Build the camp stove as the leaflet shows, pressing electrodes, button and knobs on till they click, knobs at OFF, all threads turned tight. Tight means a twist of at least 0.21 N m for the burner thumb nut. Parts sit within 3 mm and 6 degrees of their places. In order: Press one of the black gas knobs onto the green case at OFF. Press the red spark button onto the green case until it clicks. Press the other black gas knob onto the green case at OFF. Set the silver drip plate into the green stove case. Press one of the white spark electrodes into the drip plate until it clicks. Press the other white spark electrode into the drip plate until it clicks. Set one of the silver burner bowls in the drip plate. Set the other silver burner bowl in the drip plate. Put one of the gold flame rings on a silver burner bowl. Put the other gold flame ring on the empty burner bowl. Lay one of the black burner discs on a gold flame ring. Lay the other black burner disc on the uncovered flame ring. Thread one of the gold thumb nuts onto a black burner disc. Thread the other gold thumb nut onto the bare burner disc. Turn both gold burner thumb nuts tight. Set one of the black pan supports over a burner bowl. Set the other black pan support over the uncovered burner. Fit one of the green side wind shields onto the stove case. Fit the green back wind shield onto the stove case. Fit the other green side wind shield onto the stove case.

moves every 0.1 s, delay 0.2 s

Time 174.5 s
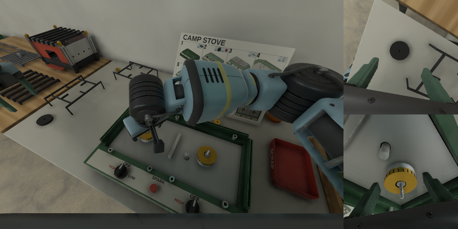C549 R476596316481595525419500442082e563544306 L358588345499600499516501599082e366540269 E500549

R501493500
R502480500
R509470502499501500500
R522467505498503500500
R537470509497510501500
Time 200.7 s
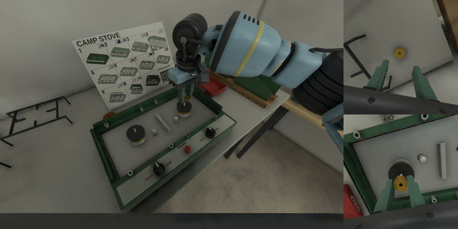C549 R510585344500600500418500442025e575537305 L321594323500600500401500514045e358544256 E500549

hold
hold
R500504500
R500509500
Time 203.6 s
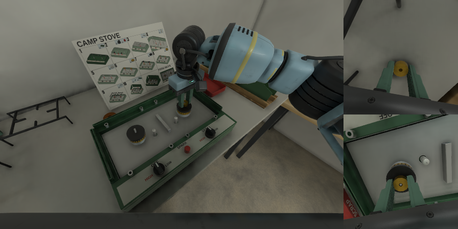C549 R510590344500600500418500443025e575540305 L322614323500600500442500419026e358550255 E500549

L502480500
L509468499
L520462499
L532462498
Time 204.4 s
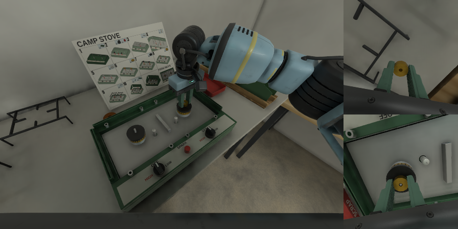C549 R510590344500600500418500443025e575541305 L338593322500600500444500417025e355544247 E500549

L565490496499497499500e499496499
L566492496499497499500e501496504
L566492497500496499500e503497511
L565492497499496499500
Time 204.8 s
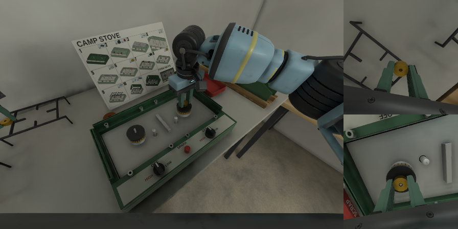C549 R510590344500600500418500443025e575540305 L365587320499600500448500415025e354543244 E500549

L566493496499497499500
L565493496500497499500
L565492496500497499500
L565492496499497499500e516496535
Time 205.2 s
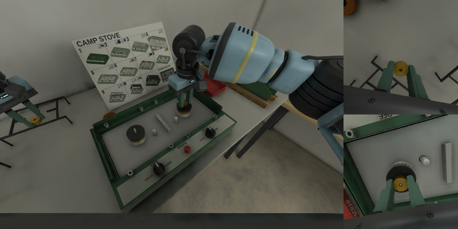C549 R510590344500600500418500442025e575540305 L393583318499600500453500412025e356542250 E500549

L564492497499497499500e520494538
L564492497500497499500e525493540
L565492496500497499500
L564492496500496499500
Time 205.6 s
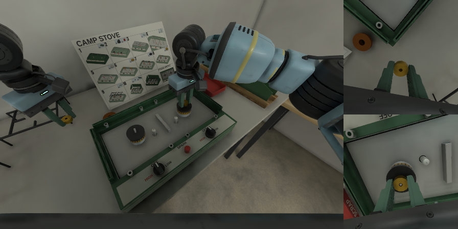C549 R510590344500600500418500442025e575540305 L422579317500600500457500410025e363540265 E500549

L563493496499496499500
L563496497499497500500
L562504497500497500500e546494536
L549513497500497499500
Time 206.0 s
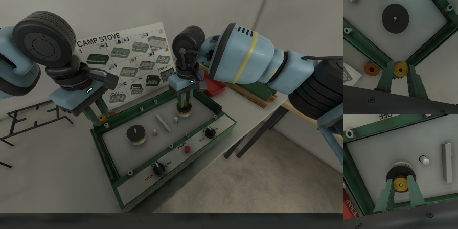C549 R510590344500600500418500443025e575541305 L450576315500600500462500408025e378538283 E500549

L529520498
L511518499
L502509500
hold
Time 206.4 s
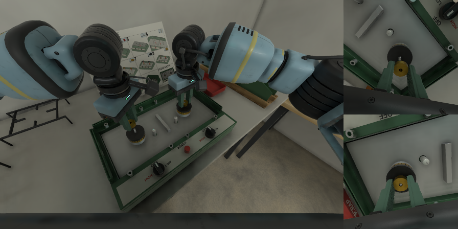C549 R510590344500600500418500442025e575540305 L467582314500600500465500407025e393538295 E500549

hold
hold
L500503501
L500506501
L500509501
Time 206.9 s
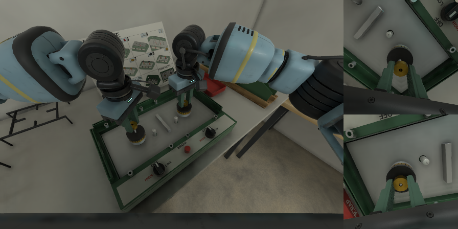C549 R510590344500600500418500442025e575540305 L468583314500600500464500407025e393540295 E500549

L500510501
hold
L500502500
hold
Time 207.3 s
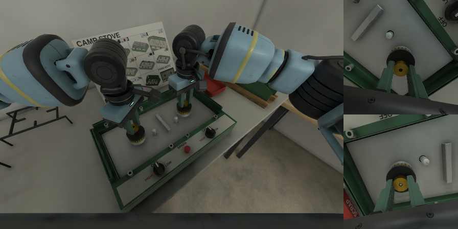C549 R510590344500600500418500442025e575540305 L468587315500600500464500407025e393541295 E500549

hold
L499504500
L500508500
L500507500
hold
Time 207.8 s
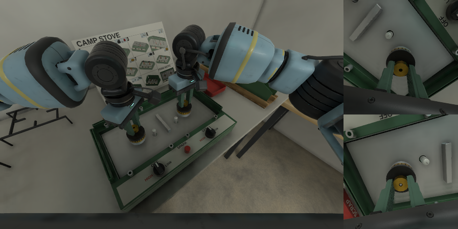C549 R510590344500600500418500442025e575540305 L468589314500600500464500407025e393542295 E500549

hold
R499501501501524501500 L499502500501524500500
R499501501502548501500 L499502500501548501500
R499501501502558501500 L499502500501558501500e500500500
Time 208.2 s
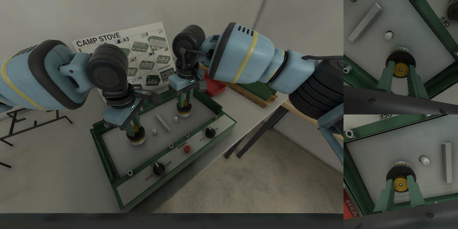C549 R510590344500600500416500446025e575540305 L468589315500600500460500408025e393543295 E500549

R499501501502559501500 L500502500501559500500
R499501501502559501500 L499502500501559500500
R499501501502558501500 L499502500501559500500e500501500
R499501501501558501500 L499502500501558500500
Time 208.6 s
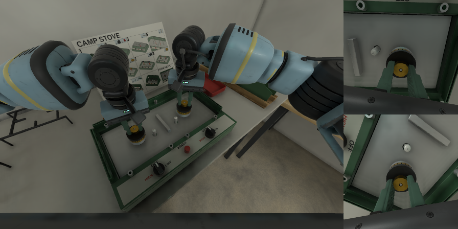C549 R510590344500600500404500528025e575541305 L468590315500600500405500469025e393544295 E500549

R499501502501559501500 L499502500501559499500
R499501502502559501500e499498500 L499502500501559499500e499501499
R499501502502559501500 L499502500501559500500
R499501502502558501500 L499502500501558500500
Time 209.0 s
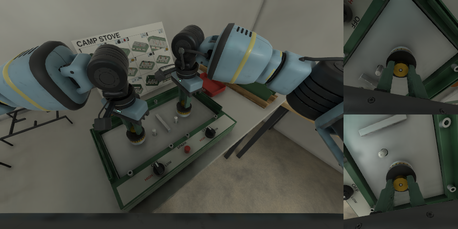C549 R510590344501600499460501592025e575541305 L468590315500600500415500553025e393544295 E500549

R499501502503558501500 L499502501501559500500
R499501502503559501500 L499502501501559500500e500500500
R500501502503559501500 L499502501501559500500
R500501502503559501500 L499502501501559500500
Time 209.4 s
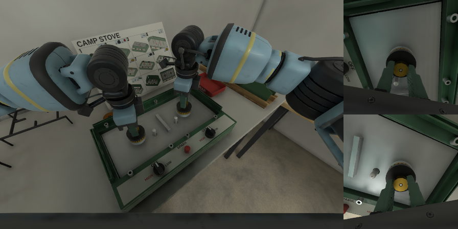C549 R510590345501600498544501590025e574541305 L468590315500600500486500599025e393545295 E500549

R500501502502558501500 L499502501501559500500e500500500
R500501502502558500500 L500502501502559500500
R500501502502558500500e500497500 L500502501502559500500
R500501501502558501500 L500502501502559499500
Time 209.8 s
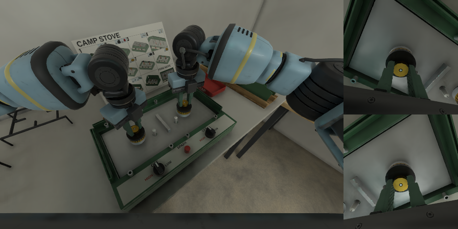C549 R510590345500600499597501524025e575542305 L468590315500600499567501574025e393545295 E500549

R500501501502558501500 L500502500501559499500
R500501501502559501500 L500502500501559499500e500500500
R500501501502558501500 L500502500501558499500
R500501501502558501500 L500502500501559499500
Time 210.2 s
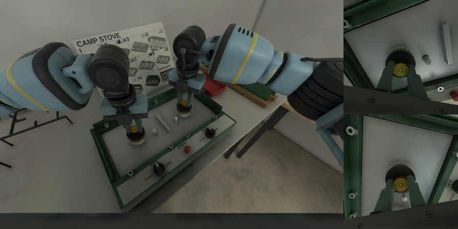C549 R510590344500600499581500441025e575541305 L468590315499600499600501496025e394546296 E500549

R500501501501555501500 L500502500501555499500
R500501501501535501500 L500502500501535499500e498500499
hold
L500502500500503500500
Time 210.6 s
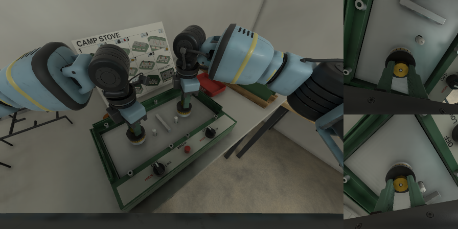C549 R510590344500600499513499401025e575542305 L468590315499600500567500426025e394546296 E500549

hold
hold
R500501501501500500513 L500502500500500500513
hold
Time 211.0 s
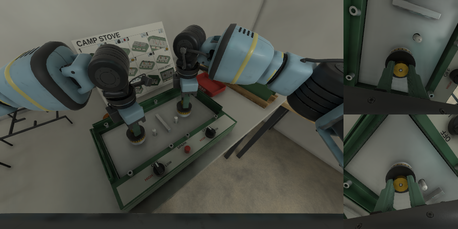C549 R510590344500600499509499400025e576542305 L468589314499600500563500422025e394545295 E500549

hold
hold
R500500500500496500500 L500500500500496500500
R500500500500476500500 L500500500500476500500
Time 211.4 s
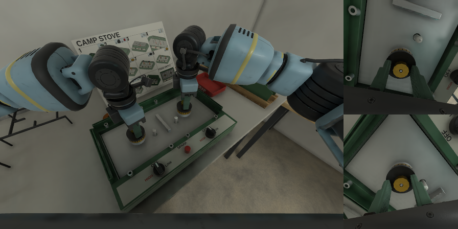C549 R510590344500600500508500400038e576542305 L468590314499600500563500422038e394545295 E500549

R500500500499454500500 L500500501499454500500
R500500501499444499500 L500500501499444500500e498498499
R500500501499442499500 L500500500499442500500
R500499500499442499500 L500499500500442500500
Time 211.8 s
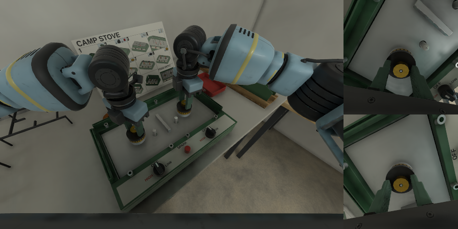C549 R510590344499600500552500414038e576542305 L468590315500600499591500458038e394546295 E500549

R500500500499442499500 L500500500499442500500
R499500501499441499500 L500500500499441500500e500498500
R499500501499442499500 L499500500499442500500
R499500500499442499500 L499500500499442500500
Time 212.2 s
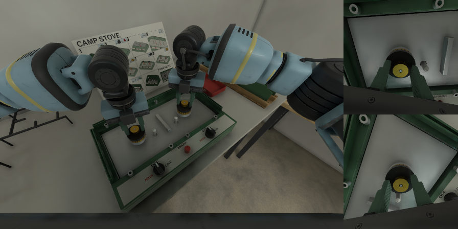C549 R510591345500600500599500485038e575542305 L468590315500600500590500543038e394546295 E500549

R499499499499442499500 L500500500499442500500
R499500499499441499500 L500500500499442501500e499496500
R500500500499442499500 L500500500499442501500
R500500500499442499500 L500499500499442500500
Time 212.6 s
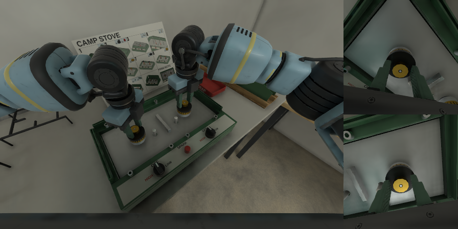C549 R510590345501600500575500566038e575541305 L468590315501600500525500597038e393545295 E500549

R500500500498442499500 L500500499499441500500
R500500500498442499500 L500500499499442500500e500498500
R500500499499442500500 L500500500499442500500
R500499499499442500500 L500499500499442500500
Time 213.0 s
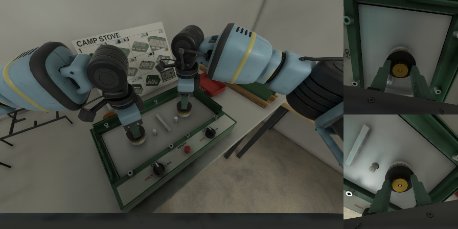C549 R510590345501600500498500600038e575541305 L468590314500600500442500581038e393545295 E500549

R500499499499442499500 L500500500499442500500
R500500500499443499500 L500500500499443500500e500497500
R500500500499442499500 L500500500499442500500
R501500500499442499500 L500500500499442500500
